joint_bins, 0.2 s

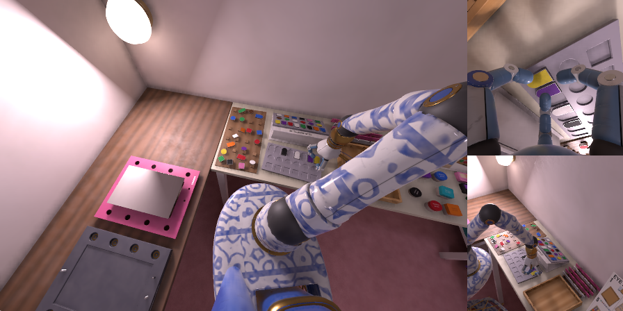R joints 73 34 32 123 -35 32 -112, 329 -269 25, 0 0 -100, -13 99 0, 36, tips 0 -27 132, 22 13 132, -22 13 132. Torso joints 473. Base. Camera 6 145 720, 49 -4 -87, -9 -100 0

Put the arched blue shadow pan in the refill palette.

122 120 126 137 133 124 144 66 128 128 128 128 128 128 128 128 128 128 128 128 128
